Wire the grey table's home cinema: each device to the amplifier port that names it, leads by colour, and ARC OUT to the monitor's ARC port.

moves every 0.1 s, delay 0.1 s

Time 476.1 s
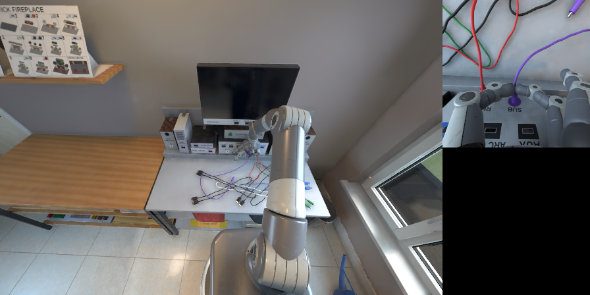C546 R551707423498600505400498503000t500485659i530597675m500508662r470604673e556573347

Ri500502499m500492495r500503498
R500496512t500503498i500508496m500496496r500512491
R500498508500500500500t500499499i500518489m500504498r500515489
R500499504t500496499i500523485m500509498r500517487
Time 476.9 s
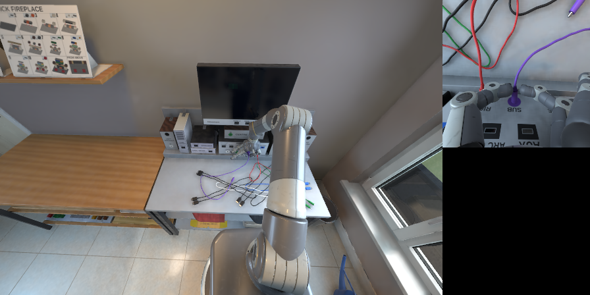C547 R551707422498600505400497503013t500481658i530623658m500517660r470620661e556572346

R501482491t500497500m500503500r500507494
R505478480500505500500m500503500
R512479469499510500500r500505495
R524485466499515500500
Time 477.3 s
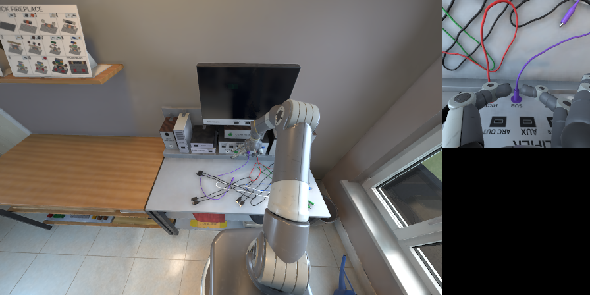C547 R553699414498600505401498510018t500478658i530625657m500520660r470624658e556561339

R536491467500519500500
R542496469500521500500t500499500r500502498
R545498471500521500500
R545499472499521500500r500503497
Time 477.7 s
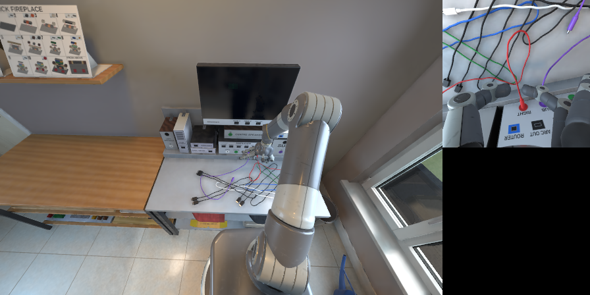C547 R571696400500600506408497540019t500478657i530625657m500520660r470621661e562553331

R546500474499521500500
R545501475500521500500
R546501475500521499500r500503497
R547502475500521499500r500503497e510498494
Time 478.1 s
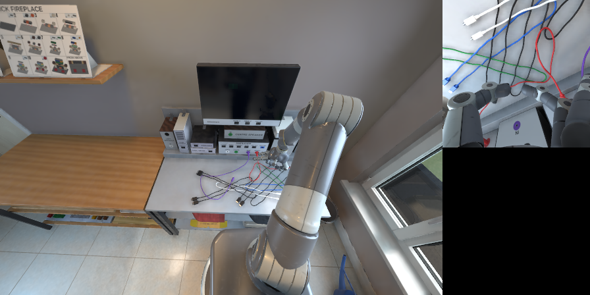C547 R591697388502600506426498568020t500478657i530625657m500520660r470619662e568551325

R547503477500521500500r500503497
R546503477499521500500r500503497
R547504476499521499500r500503497
R547504477500521499500
